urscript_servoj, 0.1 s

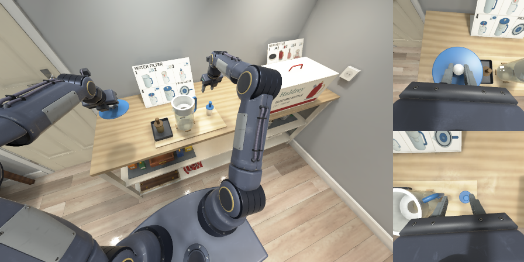R joints 11 36 -6 60 -10 57 -14, 639 -403 234, 37 -1 -93, -2 -100 0, 52. L joints -24 30 -9 79 -25 42 17, 633 114 307, 58 -9 -81, -15 -99 0, 25. Torso joints 489. Camera 41 -34 715, 55 -27 -79, -44 -90 0
servoj([0.1892, 0.6284, -0.1089, 1.0504, -0.1823, 1.0030, -0.2476]) # right
rq_move(134) # right
servoj([-0.4205, 0.5231, -0.1642, 1.3842, -0.4363, 0.7285, 0.2926]) # left
rq_move(198) # left
set_torso([0.489])

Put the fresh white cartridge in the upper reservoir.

servoj([0.2627, 0.6737, -0.0989, 1.0672, -0.1605, 0.9250, -0.3063]) # right
rq_move(255) # left
